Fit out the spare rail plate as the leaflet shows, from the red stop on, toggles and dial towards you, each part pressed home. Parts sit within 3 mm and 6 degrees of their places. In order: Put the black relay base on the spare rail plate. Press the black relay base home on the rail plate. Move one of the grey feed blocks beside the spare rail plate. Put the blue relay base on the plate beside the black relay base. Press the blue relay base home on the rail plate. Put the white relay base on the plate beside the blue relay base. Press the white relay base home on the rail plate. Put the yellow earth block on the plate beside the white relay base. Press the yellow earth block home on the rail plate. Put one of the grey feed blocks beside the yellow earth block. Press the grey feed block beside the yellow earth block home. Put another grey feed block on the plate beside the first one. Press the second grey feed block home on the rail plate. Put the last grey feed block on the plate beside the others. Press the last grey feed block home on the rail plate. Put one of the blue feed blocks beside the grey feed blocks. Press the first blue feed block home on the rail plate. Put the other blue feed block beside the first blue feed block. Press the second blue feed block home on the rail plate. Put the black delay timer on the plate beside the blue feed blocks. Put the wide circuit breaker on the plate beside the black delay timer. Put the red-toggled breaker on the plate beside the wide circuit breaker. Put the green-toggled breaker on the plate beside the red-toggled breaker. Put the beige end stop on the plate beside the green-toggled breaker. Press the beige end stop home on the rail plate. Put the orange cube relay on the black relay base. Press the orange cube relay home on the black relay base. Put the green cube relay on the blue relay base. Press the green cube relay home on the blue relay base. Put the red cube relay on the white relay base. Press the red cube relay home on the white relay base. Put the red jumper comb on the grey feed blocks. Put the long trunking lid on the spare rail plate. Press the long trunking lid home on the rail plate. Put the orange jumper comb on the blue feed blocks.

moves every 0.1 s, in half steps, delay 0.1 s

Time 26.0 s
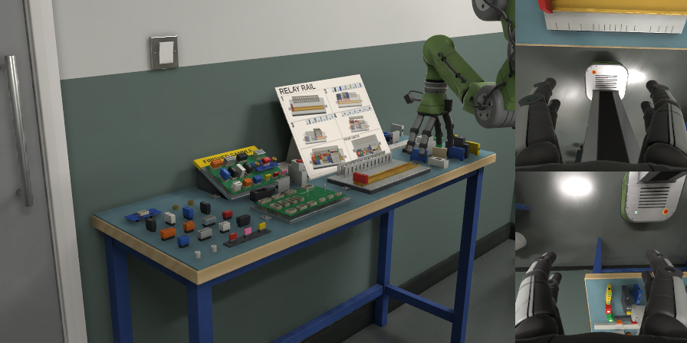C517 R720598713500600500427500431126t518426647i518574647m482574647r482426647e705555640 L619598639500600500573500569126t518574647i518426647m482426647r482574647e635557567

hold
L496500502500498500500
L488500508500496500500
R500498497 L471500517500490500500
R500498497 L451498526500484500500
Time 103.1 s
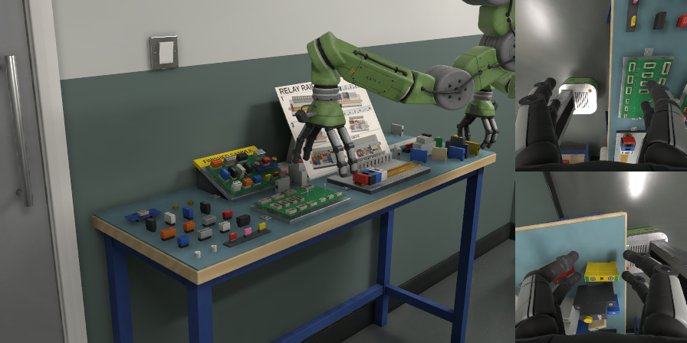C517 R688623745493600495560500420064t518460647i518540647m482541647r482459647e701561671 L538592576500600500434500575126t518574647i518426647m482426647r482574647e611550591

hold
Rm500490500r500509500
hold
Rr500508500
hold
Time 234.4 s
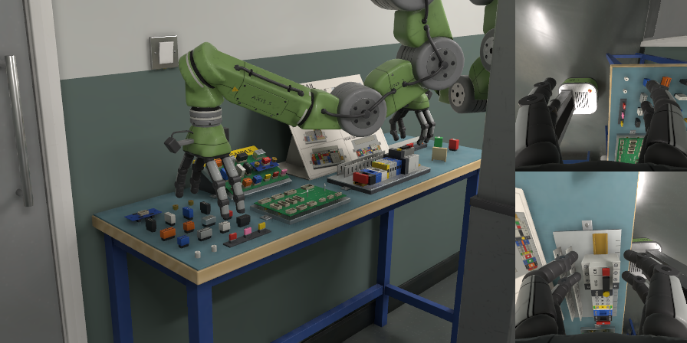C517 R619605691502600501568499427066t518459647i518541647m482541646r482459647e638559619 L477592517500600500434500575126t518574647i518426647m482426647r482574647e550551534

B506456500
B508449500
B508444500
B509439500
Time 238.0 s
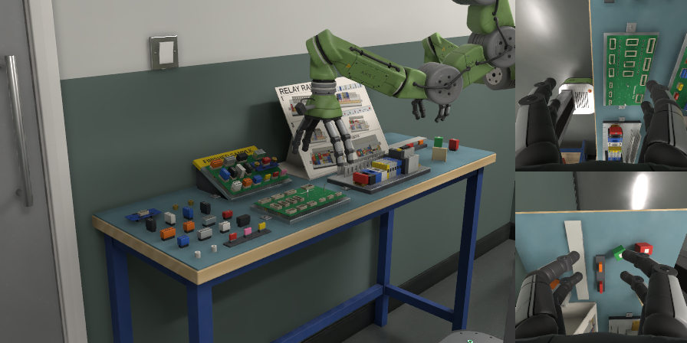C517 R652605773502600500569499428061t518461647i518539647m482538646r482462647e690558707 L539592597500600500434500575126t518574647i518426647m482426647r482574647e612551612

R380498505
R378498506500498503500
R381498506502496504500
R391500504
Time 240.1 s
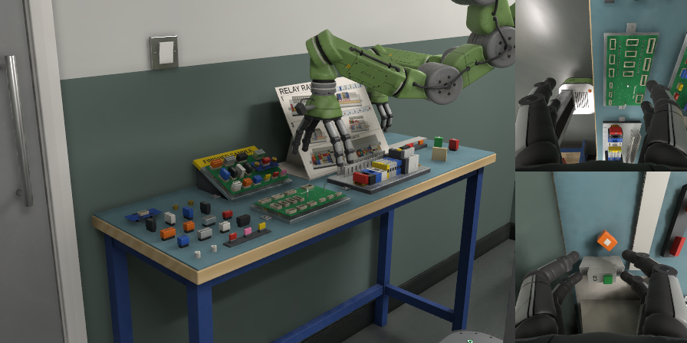C517 R605616775500600500572500430061t518461647i518539647m482538646r482461647e662550723 L539592597500600500434500575126t518574647i518426647m482426647r482574647e612551612

hold
hold
Rm500491500r500509500
Rm500489500r500511500
Rm500489500r500511500
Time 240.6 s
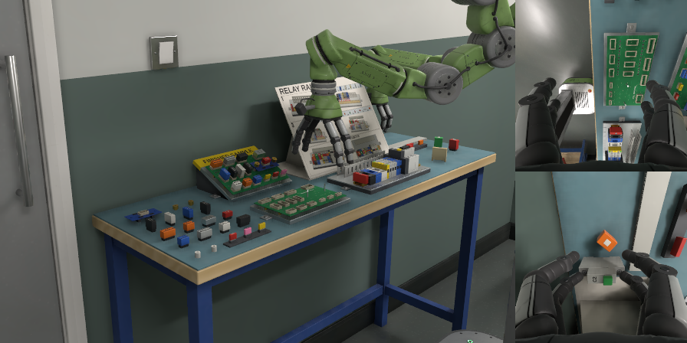C517 R605616775500600500572500430061t518461647i518539647m482535646r482465647e662550722 L539592597500600500434500575126t518574647i518426647m482426647r482574647e612551612

hold
Rm500494500r500505500
Rm500492500r500507499
Rm500490499r500510499
Rm500488498r500512498
Rm500487497r500514497
Rr500515496
R503500497
hold
R504498498
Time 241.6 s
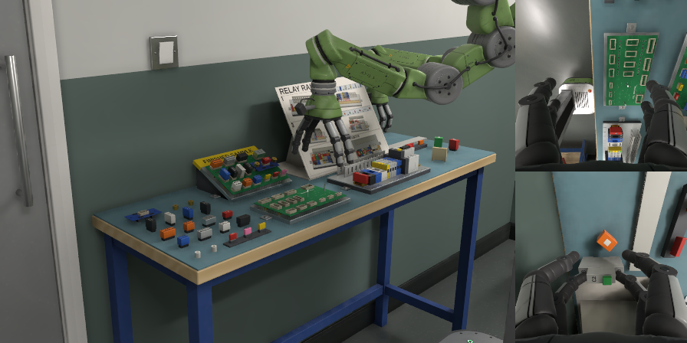C517 R605616775500600500572500430062t518461647i518539647m482528647r482472647e662550722 L539592597500600500434500575126t518574647i518426647m482426647r482574647e612551612

R504488498
R507474496
R519456483
R536450465
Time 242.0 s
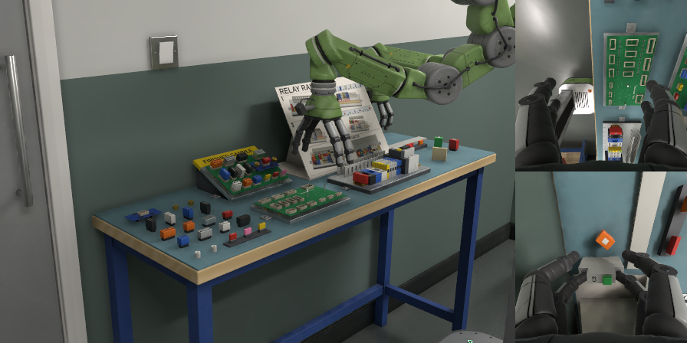C517 R606613774500600500572500430062t518461647i518539647m482528648r482472647e663550722 L539592597500600500434500575126t518574647i518426647m482426647r482574647e612551612

R557464443
R572480425500502500500
R578494412
R575498406499502499500
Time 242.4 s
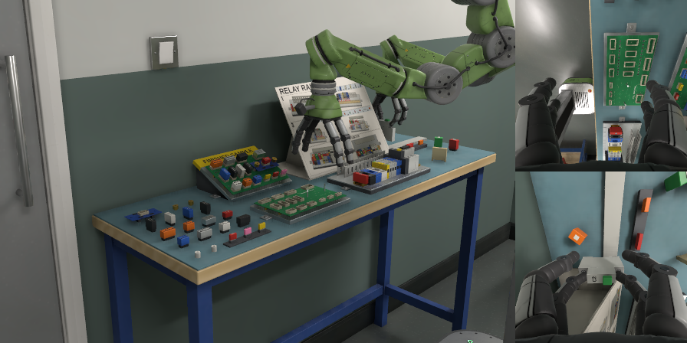C517 R618607762499600501571501430062t518461647i518539647m482528648r482472647e673556712 L539592597500600500434500575126t518574647i518426647m482426647r482574647e612551612

R564500401
R551500397499502499500
R537502394
R525502392
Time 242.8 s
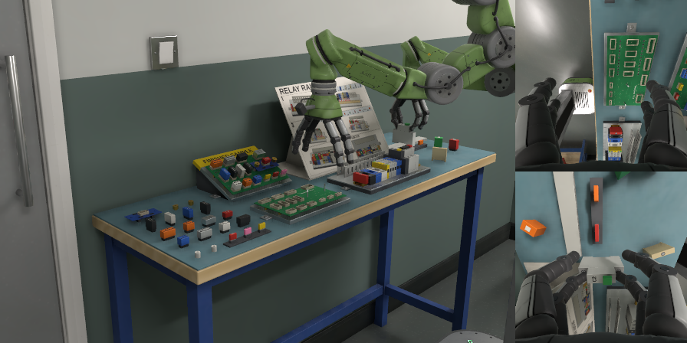C517 R630606741499600502570501429062t518461647i518539647m482528648r482472647e688561697 L539592597500600500434500575126t518574647i518426647m482426647r482574647e612551612

R507500388497502500500
R494500384
R481500383499502499500
R473502383
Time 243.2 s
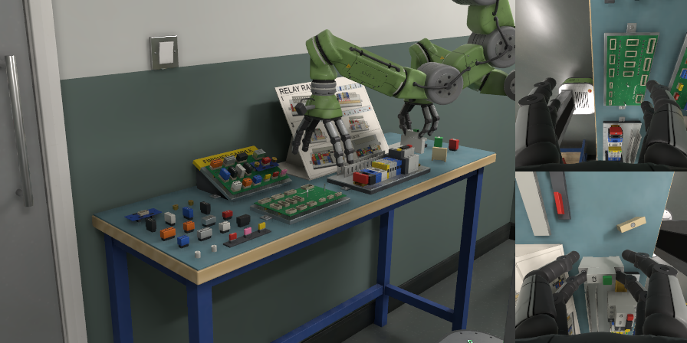C517 R630606719499600501569501428062t518461647i518539647m482528648r482472647e698563688 L539592597500600500434500575126t518574647i518426647m482426647r482574647e612551612

R467502392
R468502406
R477506431499502501500
R485510458
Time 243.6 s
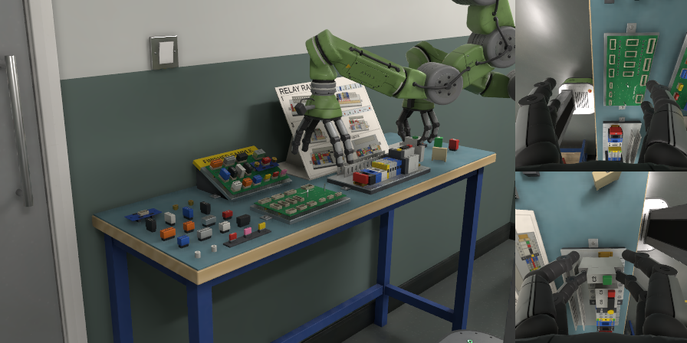C517 R624607698500600502569501428062t518461647i518539647m482528648r482472647e698564686 L539592597500600500434500575126t518574647i518426647m482426647r482574647e612551612

R495508479
hold
hold
R503500500497500500500
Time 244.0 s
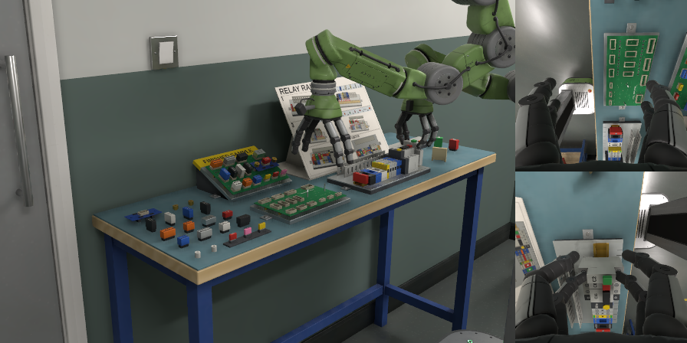C517 R622608694500600502569501427062t518461647i518539647m482528648r482472647e696565686 L539592597500600500434500575126t518574647i518426647m482426647r482574647e612551612

hold
hold
R499502499
R496506496499500499500
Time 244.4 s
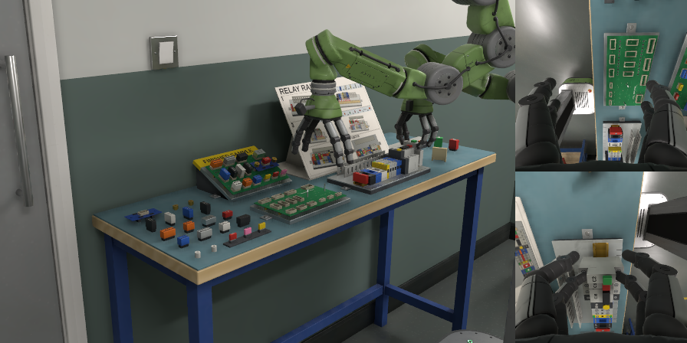C517 R622609694500600501569500427062t518461647i518539647m482528648r482472647e696565686 L539592597500600500434500575126t518574647i518426647m482426647r482574647e612551612

R497508497
R499506499
R503506500
R504504498
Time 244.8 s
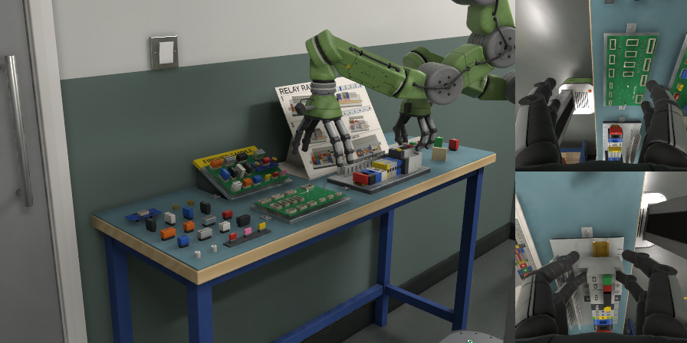C517 R621610693501600500568499427062t518461647i518539647m482528648r482472647e695566686 L539592597500600500434500575126t518574647i518426647m482426647r482574647e612551612

R504504498
R503502500
hold
hold
R503510500
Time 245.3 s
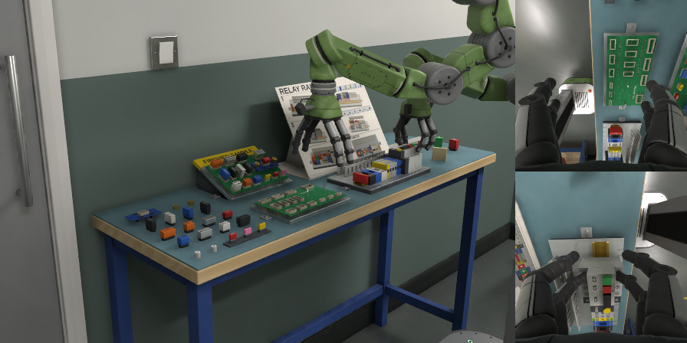C517 R621611693501600500569499427062t518461647i518539647m482528648r482472647e695566686 L539592597500600500434500575126t518574647i518426647m482426647r482574647e612551612

R503518500
R506524500
R506528500
R506532500m500497500r500502500
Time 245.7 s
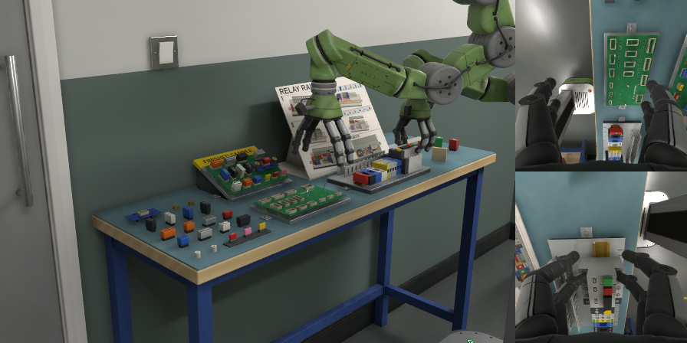C517 R621613693500600500569500427062t518461647i518539647m482528647r482472646e696567686 L539592597500600500434500575126t518574647i518426647m482426647r482574647e612551612

R506536500m500498501
Rm500498501r500501501
hold
hold
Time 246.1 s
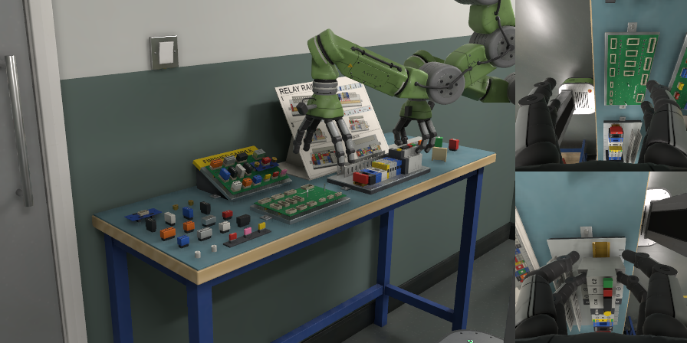C517 R621613693498600499569500427062t518461647i518539647m482529644r482472645e696567686 L540591597499600500434500575126t518574647i518426647m482426647r482574647e612551613

R506512500
R504494498
R503492500
R503494500
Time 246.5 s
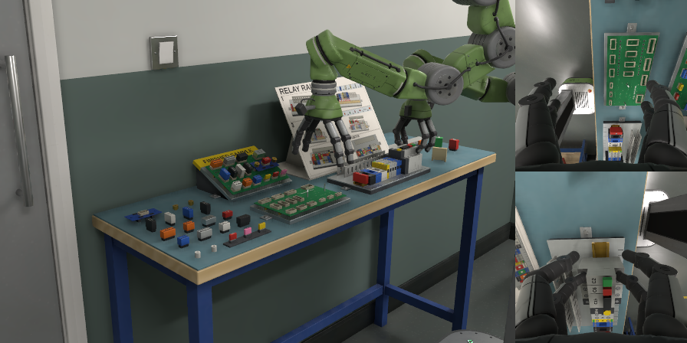C517 R621612693500600499569499427062t518461647i518539647m482529647r482471646e696567686 L539592597500600500434500575126t518574647i518426647m482426647r482574647e612551612

hold
hold
R503498500
Rm500498500
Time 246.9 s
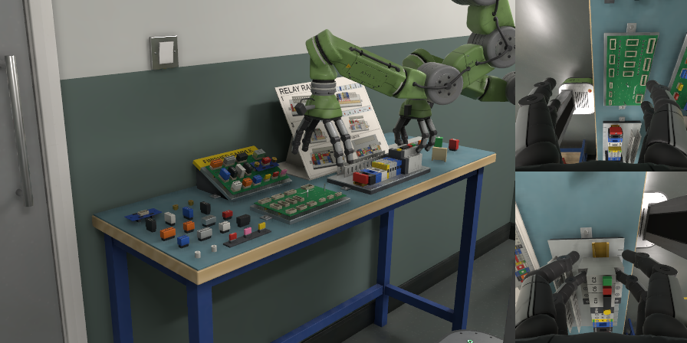C517 R621612693501600500569499427062t518461647i518539647m482529647r482470647e695567686 L539592597500600500434500575126t518574647i518426647m482426647r482574647e612551612

hold
R503500503
hold
hold
Rr500501500
